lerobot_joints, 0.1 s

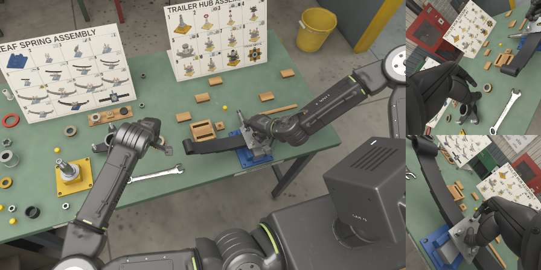R joints 119 20 -129 129 44 -55 109, 435 -7 134, 7 3 -100, 93 36 8, 14, tips 14 20 90, 14 58 92, 5 37 62, -8 34 55, -18 33 50. L joints 132 85 -123 123 89 -60 15, 453 308 233, 1 0 -100, -91 42 -1, 6, tips 12 -26 104, 13 -52 105, 5 -36 63, -8 -34 56, -18 -33 50. Torso joints 711. Base. Camera 38 318 988, 45 -17 -88, -30 -95 3
{"right_j1.pos": 119.0, "right_j2.pos": 20.0, "right_j3.pos": -128.6, "right_j4.pos": 129.5, "right_j5.pos": 44.1, "right_j6.pos": -54.9, "right_j7.pos": 109.4, "right_grip.pos": 18, "right_thumb_x.pos": 13.6, "right_thumb_y.pos": 20.5, "right_thumb_z.pos": 90.3, "right_index_x.pos": 14.1, "right_index_y.pos": 57.8, "right_index_z.pos": 91.8, "right_middle_x.pos": 5.3, "right_middle_y.pos": 36.7, "right_middle_z.pos": 62.1, "right_ring_x.pos": -8.2, "right_ring_y.pos": 33.8, "right_ring_z.pos": 55.3, "right_little_x.pos": -18.2, "right_little_y.pos": 32.9, "right_little_z.pos": 50.3, "left_j1.pos": 132.3, "left_j2.pos": 84.6, "left_j3.pos": -122.6, "left_j4.pos": 123.1, "left_j5.pos": 88.9, "left_j6.pos": -59.7, "left_j7.pos": 15.1, "left_grip.pos": 7, "left_thumb_x.pos": 12.4, "left_thumb_y.pos": -26.0, "left_thumb_z.pos": 104.2, "left_index_x.pos": 12.9, "left_index_y.pos": -51.9, "left_index_z.pos": 105.0, "left_middle_x.pos": 5.4, "left_middle_y.pos": -36.4, "left_middle_z.pos": 62.5, "left_ring_x.pos": -8.1, "left_ring_y.pos": -33.7, "left_ring_z.pos": 55.6, "left_little_x.pos": -17.7, "left_little_y.pos": -32.9, "left_little_z.pos": 49.8, "t1.pos": 711.2, "forward.pos": 0.0, "left.pos": 0.0, "turn_left.pos": 0.0}

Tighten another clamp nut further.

{"right_j1.pos": 119.6, "right_j2.pos": 23.4, "right_j3.pos": -130.8, "right_j4.pos": 126.6, "right_j5.pos": 42.2, "right_j6.pos": -43.3, "right_j7.pos": 98.5, "right_grip.pos": 18, "right_thumb_x.pos": 13.3, "right_thumb_y.pos": 20.3, "right_thumb_z.pos": 90.4, "right_index_x.pos": 14.2, "right_index_y.pos": 58.2, "right_index_z.pos": 91.5, "right_middle_x.pos": 5.3, "right_middle_y.pos": 36.5, "right_middle_z.pos": 61.9, "right_ring_x.pos": -8.2, "right_ring_y.pos": 33.8, "right_ring_z.pos": 55.1, "right_little_x.pos": -18.1, "right_little_y.pos": 32.9, "right_little_z.pos": 49.7, "left_j1.pos": 132.2, "left_j2.pos": 84.6, "left_j3.pos": -122.6, "left_j4.pos": 123.1, "left_j5.pos": 88.9, "left_j6.pos": -59.7, "left_j7.pos": 15.1, "left_grip.pos": 7, "left_thumb_x.pos": 12.0, "left_thumb_y.pos": -26.2, "left_thumb_z.pos": 104.6, "left_index_x.pos": 12.5, "left_index_y.pos": -52.5, "left_index_z.pos": 105.1, "left_middle_x.pos": 5.3, "left_middle_y.pos": -36.2, "left_middle_z.pos": 61.8, "left_ring_x.pos": -8.2, "left_ring_y.pos": -33.6, "left_ring_z.pos": 54.9, "left_little_x.pos": -17.3, "left_little_y.pos": -32.9, "left_little_z.pos": 49.8, "t1.pos": 711.4, "forward.pos": -0.1, "left.pos": -0.2, "turn_left.pos": 0.0}
